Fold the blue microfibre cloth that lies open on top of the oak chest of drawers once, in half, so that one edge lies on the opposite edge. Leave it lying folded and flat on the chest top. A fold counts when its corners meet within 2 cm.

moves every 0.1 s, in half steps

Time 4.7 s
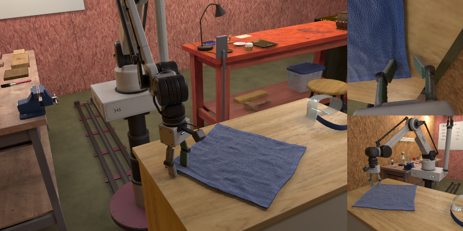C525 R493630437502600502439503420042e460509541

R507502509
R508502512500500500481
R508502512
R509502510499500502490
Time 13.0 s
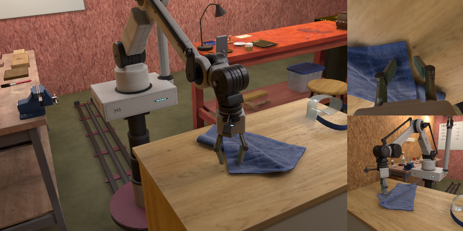C525 R532628441502600500400502506042e477515543

R499522502
R500514500
hold
hold
R504504500
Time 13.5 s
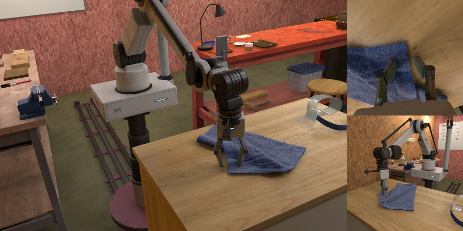C525 R532630441503600500400503506042e477516542

R509502499500502500490
R513502499
R515502499500500500482
R513502499
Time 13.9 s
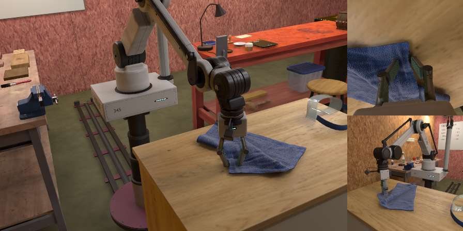C525 R534630441503600500400503507025e478516542

R513502499500500500490
R515502499500500500490
R515502499
hold
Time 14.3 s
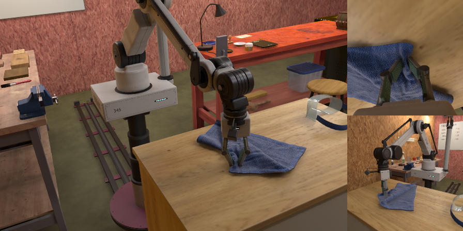C525 R536630440503600500400503507013e479517542

hold
hold
R502502501500500500494
hold
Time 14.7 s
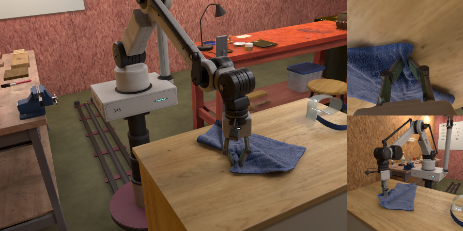C525 R537630441503600500400503507008e480518542

R500502500
hold
R502492501499498502497
R506476502497492508505
